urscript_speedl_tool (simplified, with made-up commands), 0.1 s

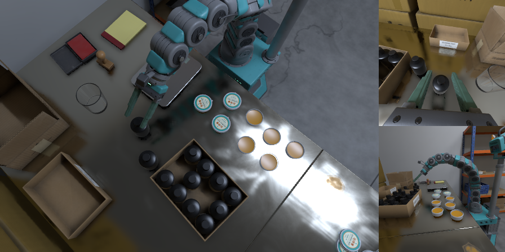R -157 739 258, -46 65 -60, -79 0 61, 50. Camera 1653, 0 95 30, 100 -1 0

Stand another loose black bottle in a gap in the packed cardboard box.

speedl(in_tool([-0.042, 0.000, 0.041, 0.00, 0.00, 0.00]), a=5)
rq_move(128)
